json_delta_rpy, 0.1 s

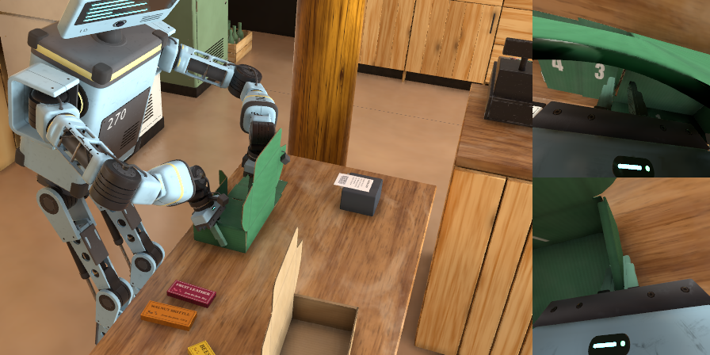R 480 -119 26, 49 2 -87, 3 -100 0, 9. L 470 124 56, -11 0 -99, 4 -100 0, 24. Base. Camera 1094 -1428 1148, -30 79 -53, 93 37 4

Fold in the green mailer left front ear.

{"right": {"grip": 0.04}, "left": {"position": {"x": -6.6, "y": 0.2, "z": 19.0}, "rotation": {"roll": 0.2, "pitch": -2.1, "yaw": -0.5}, "grip": 0.15}}
